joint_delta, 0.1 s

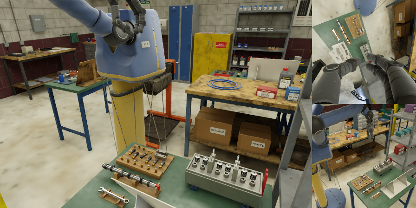R joints 16 125 5 116 -69 46 51, 535 -529 715, 23 24 -94, 19 94 29, 13, tips 0 -19 177, 15 17 178, -15 17 178. Torso joints 888. Camera 1124 -1098 763, -59 70 -41, 77 64 -2

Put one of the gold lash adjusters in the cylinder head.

R538475463510512490506500t500500500i500501500m500501500
